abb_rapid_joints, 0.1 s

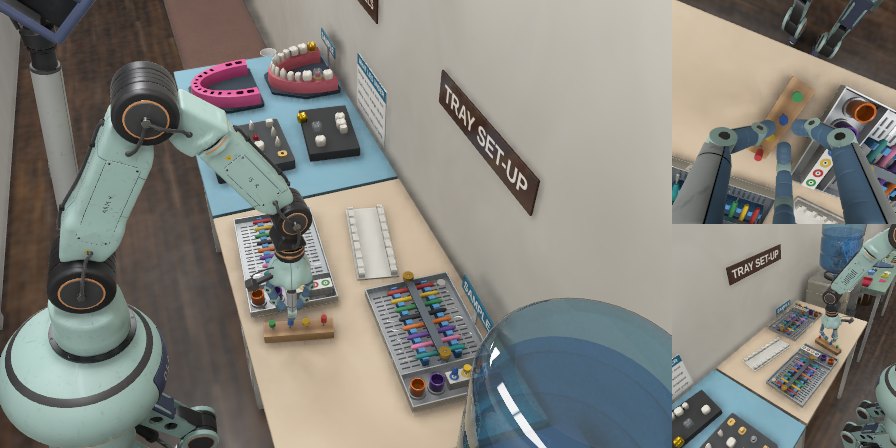R joints -5 15 126 -8 35 -77, 347 16 80, -6 -7 -100, 2 100 -7, 22, tips 0 -19 146, 17 9 147, -17 10 147. Torso joints 272. Base. Camera 319 -925 1168, 10 73 -67, 99 -15 -2
MoveAbsJ [-5.2,14.9,126.3,-7.9,35.0,-76.8], vmax, fine, tool0;
g_MoveTo 22.4;
Set_thumb [0.0,-19.4,146.4];
Set_index [16.6,9.1,146.7];
Set_middle [-16.8,9.6,146.9];
Set_torso [272.4];
Set_base [0.0,0.0,0.0];

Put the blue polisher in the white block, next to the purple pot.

MoveAbsJ [-5.3,16.3,125.9,-8.4,34.7,-72.6], vmax, fine, tool0;
g_MoveTo 22.6;
Set_thumb [0.0,-19.1,147.1];
Set_index [16.8,9.3,146.8];
Set_middle [-17.0,9.8,147.0];
Set_base [-0.1,-0.1,0.0];
